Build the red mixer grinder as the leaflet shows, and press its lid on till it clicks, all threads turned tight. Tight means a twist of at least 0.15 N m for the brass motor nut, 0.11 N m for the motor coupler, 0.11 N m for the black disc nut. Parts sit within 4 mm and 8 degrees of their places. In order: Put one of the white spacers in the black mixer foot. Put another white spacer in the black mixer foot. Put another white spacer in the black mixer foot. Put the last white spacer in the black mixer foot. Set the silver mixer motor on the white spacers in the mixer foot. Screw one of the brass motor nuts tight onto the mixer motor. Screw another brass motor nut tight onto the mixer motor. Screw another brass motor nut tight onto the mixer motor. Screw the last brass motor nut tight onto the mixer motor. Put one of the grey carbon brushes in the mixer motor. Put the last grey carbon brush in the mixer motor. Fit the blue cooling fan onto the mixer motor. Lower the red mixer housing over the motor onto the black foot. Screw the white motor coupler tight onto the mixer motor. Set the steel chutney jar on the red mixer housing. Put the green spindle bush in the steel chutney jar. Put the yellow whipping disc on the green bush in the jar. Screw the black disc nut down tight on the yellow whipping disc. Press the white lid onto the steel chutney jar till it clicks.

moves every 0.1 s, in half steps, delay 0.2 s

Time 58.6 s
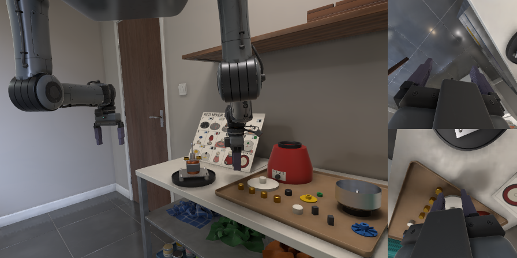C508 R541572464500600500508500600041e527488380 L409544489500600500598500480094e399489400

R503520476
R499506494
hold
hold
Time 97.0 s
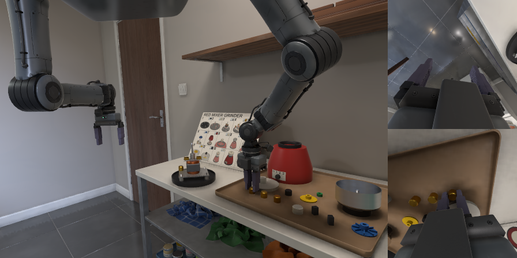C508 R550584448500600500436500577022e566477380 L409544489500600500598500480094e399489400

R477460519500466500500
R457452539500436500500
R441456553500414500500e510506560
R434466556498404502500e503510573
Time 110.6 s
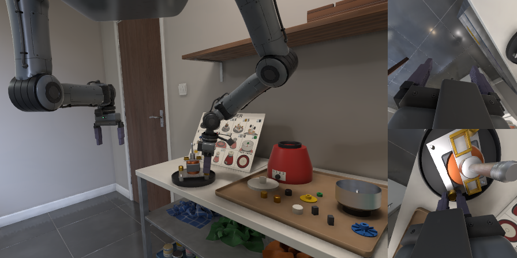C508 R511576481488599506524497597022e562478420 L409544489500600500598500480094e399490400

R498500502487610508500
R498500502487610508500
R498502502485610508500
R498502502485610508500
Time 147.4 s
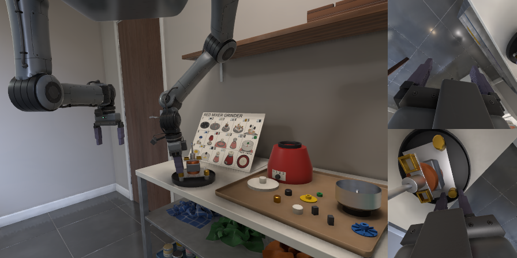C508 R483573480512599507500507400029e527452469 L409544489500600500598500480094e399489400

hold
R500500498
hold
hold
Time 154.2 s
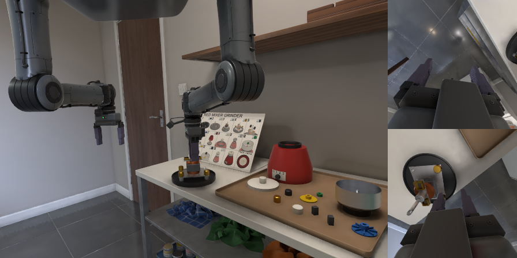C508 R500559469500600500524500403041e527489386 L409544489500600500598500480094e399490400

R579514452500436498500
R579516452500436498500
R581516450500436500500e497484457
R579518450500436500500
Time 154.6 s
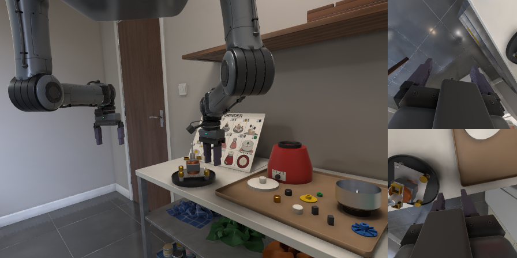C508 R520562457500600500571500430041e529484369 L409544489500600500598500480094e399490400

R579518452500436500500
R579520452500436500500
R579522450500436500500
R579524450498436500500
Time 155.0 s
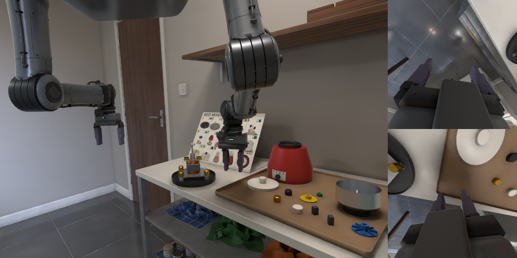C508 R536565447500600501594500466041e529482364 L409544489500600500598500480094e399489400

R581524452498436500500
R581526452500436500500
R577528451500438500500
R562530460500450500500
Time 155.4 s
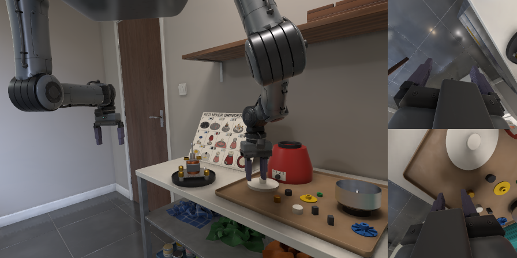C508 R553571436500600500599500515041e539479360 L409544490500600500598500480094e399489400

R544530473500464500500
R522520487500482500500
hold
R500500500500500500500
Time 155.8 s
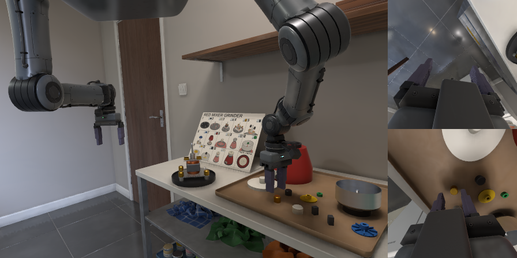C508 R566577428500600500588500547041e555473358 L409544489500600500598500480094e399489400

R500500500
R500504500500500500496
R500526502
R500546502
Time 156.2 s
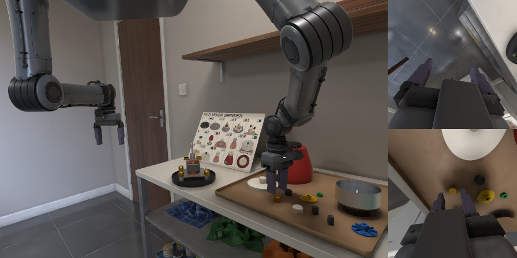C508 R566577428500600500588500548041e556473358 L409544489500600500598500480094e399489400

R500534502
R500510500
hold
R500500498500500500480
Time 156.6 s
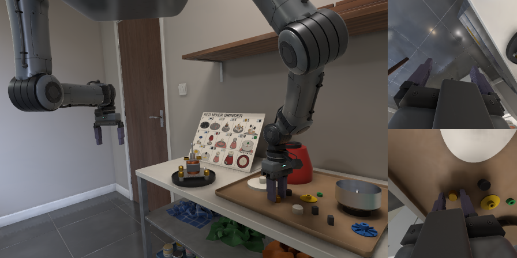C508 R566584429500600500588500548037e557474361 L409544490500600500598500480094e399489400

hold
hold
hold
hold
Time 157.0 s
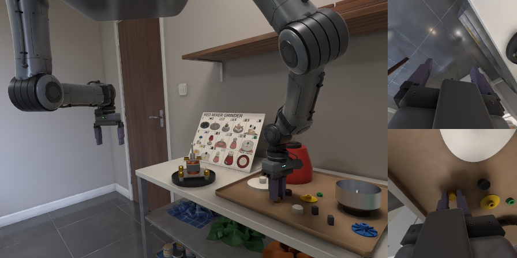C508 R566584428500600500588500548022e557474361 L409544489500600500598500480094e399489400

R500500500500500500494
hold
hold
R500488500
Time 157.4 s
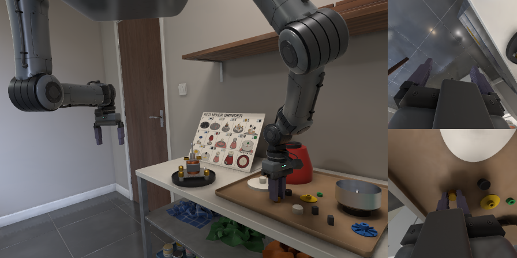C508 R566584428500600500588500548022e557474361 L409544489500600500598500480094e399489400

R496474503500494500500
R480462528500466500500
R461454553500436500500
R449456570500416500500
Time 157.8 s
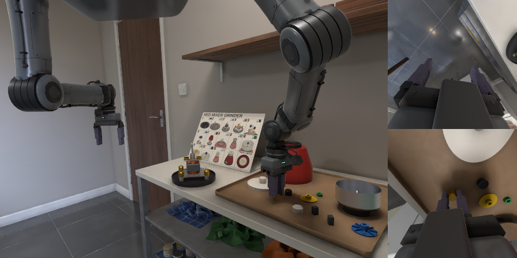C508 R565580429500600500585500552022e557473360 L409544489500600500598500480094e399489400

R442464573500406500500
R440470577500402500500
R440470577500402500500e521516587
R442472577500404500500e511516590
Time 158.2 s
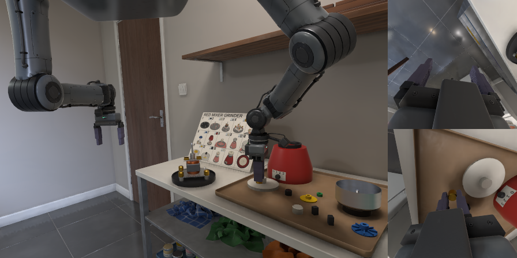C508 R553571444500600500536500593022e566473370 L409544489500600500598500480094e399489400

R440474575500404502500e504514597
R442476577498402500500e497510600
R440478577500404500500e489508601
R438478577500404502500e485504601
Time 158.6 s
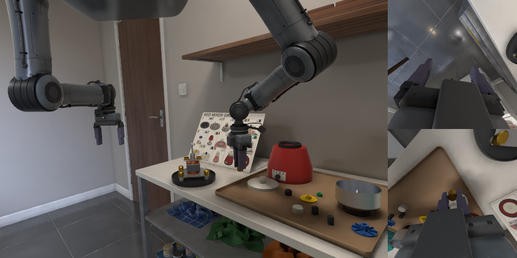C508 R540565461500600500462500593022e570476390 L409544489500600500598500480094e399490400

R440478577500402500500e479500602
R442480577500402500500e473494601
R440482577500404500500e467490599
R440484577500404500500e463484596
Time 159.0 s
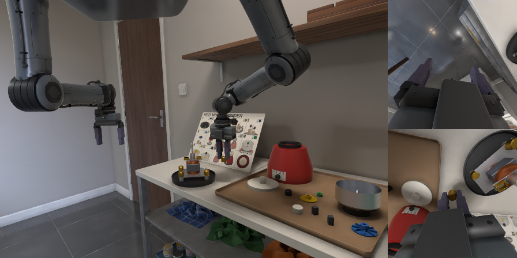C508 R525560480500600500406500533022e565477418 L409544489500600500598500480094e399489400

R442490575500404500500e460480592
R447500568500412500500
R454512557500426502500
R474528533500456502500
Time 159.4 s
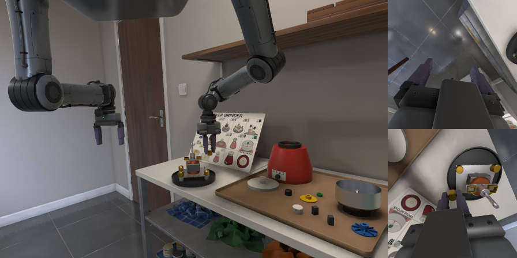C508 R514558495501600500404500471022e558474434 L409544490500600500598500480094e399489400

R493540511
R500544498
R500540498
R500524500
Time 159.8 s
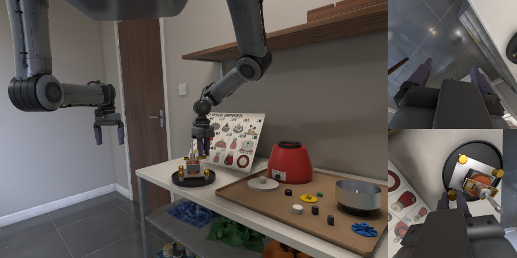C508 R509565501500600499416500446022e552471444 L409544489500600500598500480094e399490400

hold
hold
hold
R500510500
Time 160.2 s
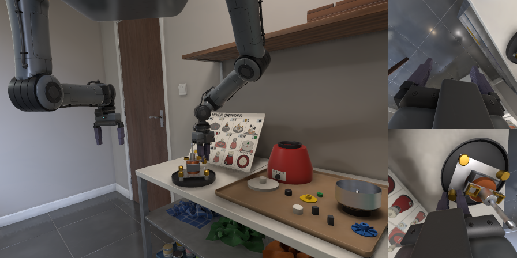C508 R509570501500600500416500446022e550472444 L409544489500600500598500480094e399490400

R502520500
R500524500
R500524500
R498520500
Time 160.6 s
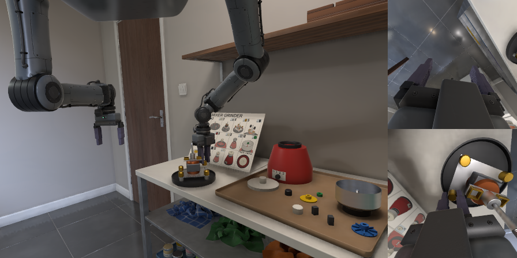C508 R510573501500600500415500447022e550472444 L409544489500600500598500480094e399490400

R500516500
R500510500
hold
hold
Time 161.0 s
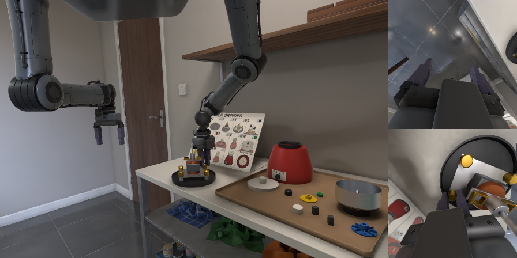C508 R510576501500600500416500447022e547472444 L409544489500600500598500480094e399489400

R500508500502512500500
R500508500500526502500
R500508500491536511500
R500508500485544520500
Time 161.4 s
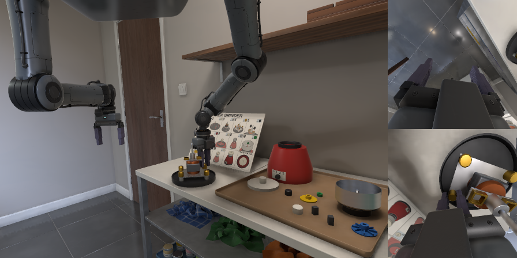C508 R510576501499600500412500452022e548472444 L409544489500600500598500480094e399489400

R500506500486570514500
R500504500488598502500e483520478
R500504500487608494500
R500504500487610494500
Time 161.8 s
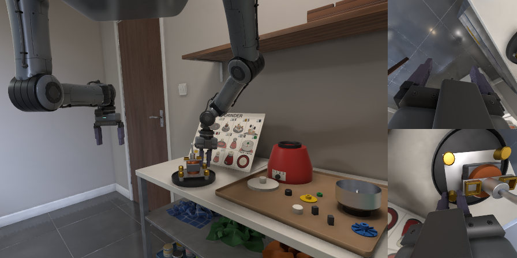C508 R509576501489599493401488494023e545473444 L409544489500600500598500480094e399490400

R500504500487612494500
R500504500487612492500e474524466
R500504498487612492500
R500504498487612492500
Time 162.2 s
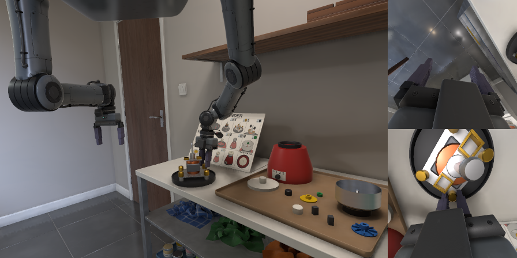C508 R509576501488599493429496570022e541478438 L409544489500600500598500480094e399489400

R500504498485612492500
R500502498485612494500
R500502498485612494500
R500502498485612492500
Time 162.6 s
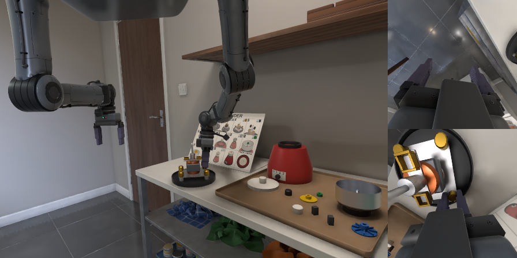C508 R510577501488599494505507600022e535483430 L409544489500600500598500480094e399490400

R500502498483612494500
R498502500485610494500
R498502500485612494500
R498502500484612496500
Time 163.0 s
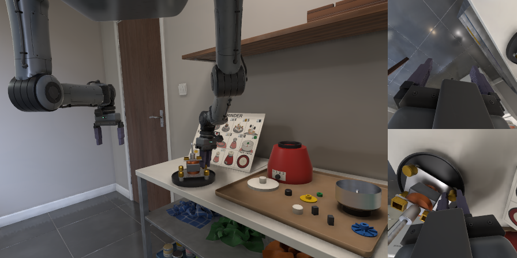C508 R510577501488599494577513562023e527486424 L409544489500600500598500480094e399490400

R500502500486612496500
R500502500486612496500
R500502500487612494500
R500502500485612492500
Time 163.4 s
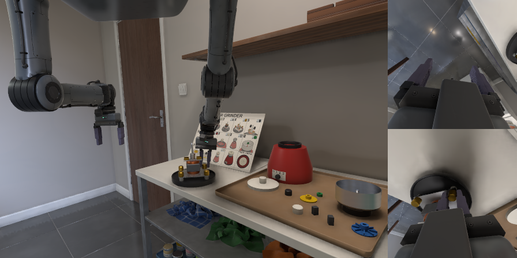C508 R509577501488599494596510473022e517486421 L409544489500600500598500480094e399490400

R500502500487612494500
R502502500487612494500e479492509
R502500500485612492500e495496505
R502500500485610492500e500500502
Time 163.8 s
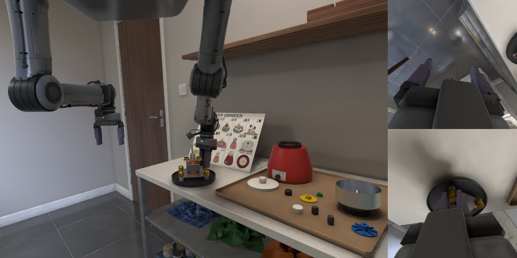C508 R509577501488599494553501415022e511485422 L409544490500600500598500480094e399490400

R502500500485610492500e500500502
R502498498485610492500e502498502
R502498498485610492500e502498502
R502498498485610494500e504500502
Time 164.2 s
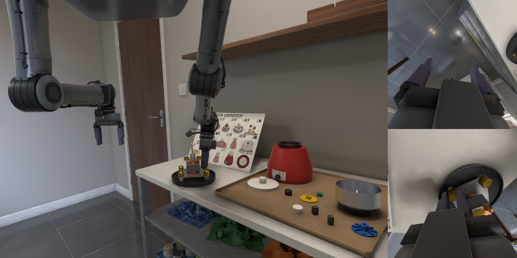C508 R509577501488599494472491404022e510485423 L409544489500600500598500480094e399490400

R502498498485610494500e501500504
R500498498485602494510e501500504
R500498500488564496507
hold
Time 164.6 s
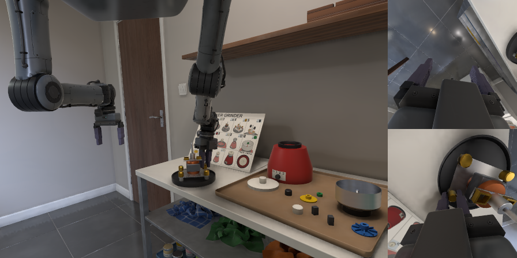C508 R509577501488599495411487457022e510485422 L409544489500600500598500480094e399489400

hold
R498498500500500502500
hold
hold
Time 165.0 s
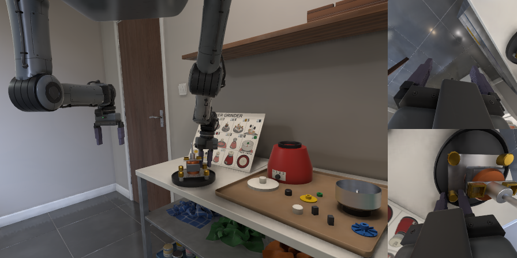C508 R509577501488599493404487475030e510485423 L409544489500600500598500480094e399490400

hold
hold
hold
R502488500
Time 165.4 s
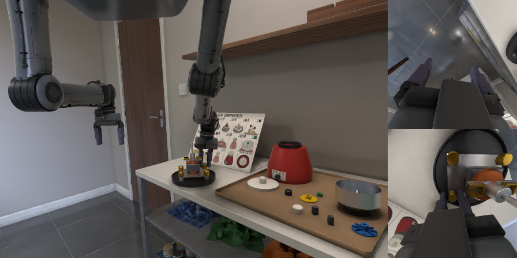C508 R509577501488599493404487475030e510485423 L409544489500600500598500480094e399490400

R504478501500498500500
R508482503502488500500
R509492505504472502500
R508498503507438505500
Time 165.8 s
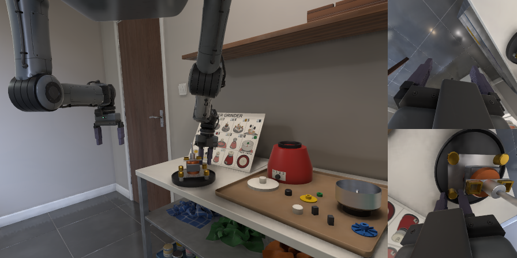C508 R510574501488599493405487473030e510485422 L409544489500600500598500480094e399490400

R504500502511404505500
R500500498513390508500e537506493
R500500500513388508500
R502500500513386508500
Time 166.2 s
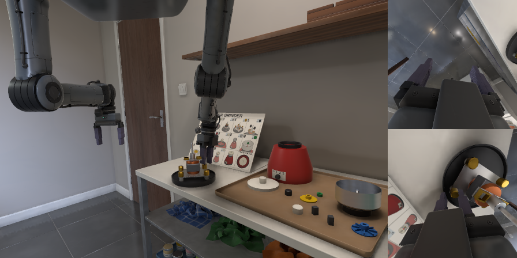C508 R511573502488599493434487426030e514486421 L409544489500600500598500480094e399490400

R498500502515386510500
R500500500515388510500
R500500500513388508500
R500500500513388508500
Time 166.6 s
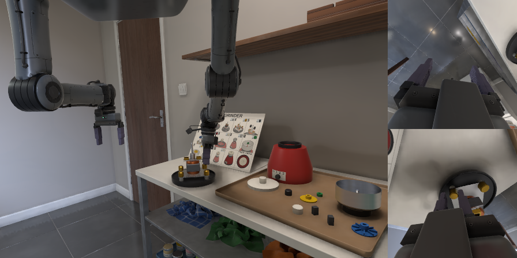C508 R511573502488599494514496401030e522486421 L409544490500600500598500480094e399489400

R500500500513388508500e543488530
R500500500513388508500
R500500500513386510500
R500500500513386510500
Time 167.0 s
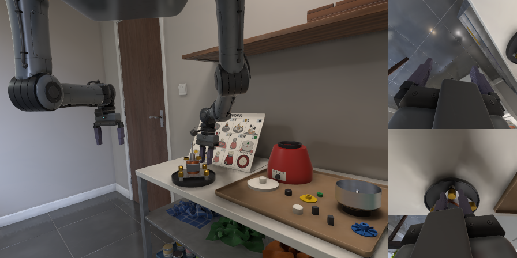C508 R511573502489599494584506447030e530485426 L409544489500600500598500480094e399489400

R500500500513388508500
R500498500513388508500
R500498500513388508500
R500500500513388508500
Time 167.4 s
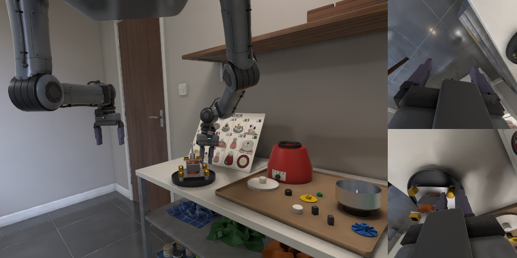C508 R511573502488599494594513531030e539481433 L409544489500600500598500480094e399489400

R500500502513386508500
R500500502513386508500
R500500500513388508500
R500500500513388508500
